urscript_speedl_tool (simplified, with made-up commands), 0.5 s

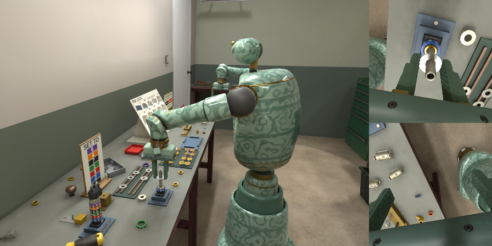R 265 360 1713, -1 100 0, 92 1 -38, 110. L -88 458 798, 0 100 0, -98 0 22, 29. Base. Camera 558, 0 30 95, 100 0 0

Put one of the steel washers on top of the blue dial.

right: speedl(in_tool([0.000, 0.000, 0.000, 0.00, 0.00, 0.00]), a=5)
right: rq_move(0)
left: speedl(in_tool([0.002, -0.001, 0.061, 0.00, 0.00, 0.00]), a=5)
left: rq_move(200)
set_base([0.000, 0.000, 0.000])
